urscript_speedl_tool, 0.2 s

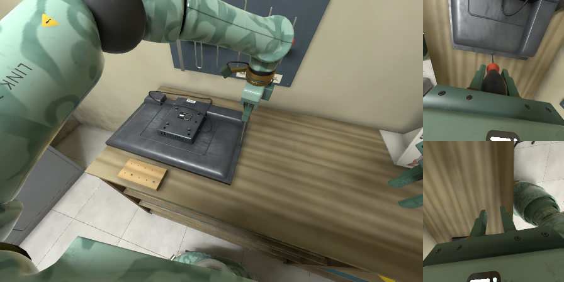R 370 296 100, -1 100 0, -20 -1 -98, 30. L 114 340 369, -3 100 4, 39 -2 92, 35. Base. Head 11 53. Camera 1263, 0 80 60, 100 0 0

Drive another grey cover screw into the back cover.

speedl(in_tool([0.000, 0.000, 0.000, 0.00, 0.00, 0.00]), a=5) # right
rq_move(186) # right
speedl(in_tool([-0.003, -0.001, 0.013, 0.02, -0.01, -0.04]), a=5) # left
rq_move(255) # left
set_base([0.000, 0.000, 0.00])
set_head([0.00, 0.00])
